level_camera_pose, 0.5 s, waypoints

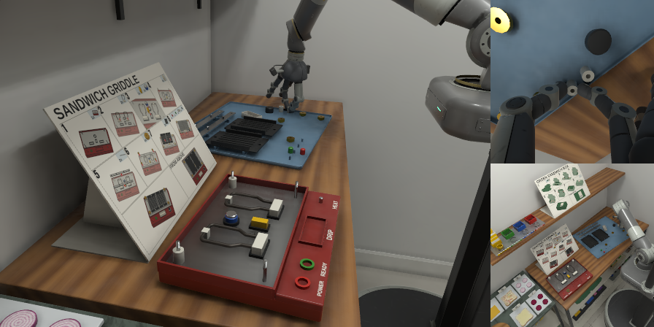R 182 406 1414, -3 100 6, -42 -7 90, 12, tips 0 -19 175, 30 116 164, 0 17 177, -30 116 164. Base. Camera 1301, 1 42 91, 100 -3 0
R546601604497600506458493590012t500500500i500500500m500500500r500500500 B500500500

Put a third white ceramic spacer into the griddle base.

R546599604497600506458493591000t500510496i500484510m500484494r500484510
